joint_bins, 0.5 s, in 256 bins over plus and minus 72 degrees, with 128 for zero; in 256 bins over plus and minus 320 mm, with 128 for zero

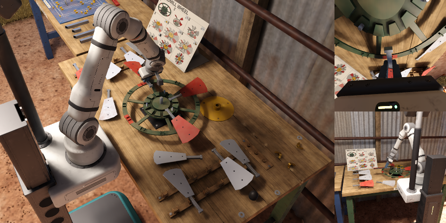R joints -19 28 119 50 34 -113, 487 250 124, 0 46 -89, -100 -1 0, 11. Torso joints 564. Base. Camera -102 -830 1202, 38 57 -73, 84 -53 2

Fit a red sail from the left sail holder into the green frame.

135 132 131 134 126 113 1 128 128 128 128
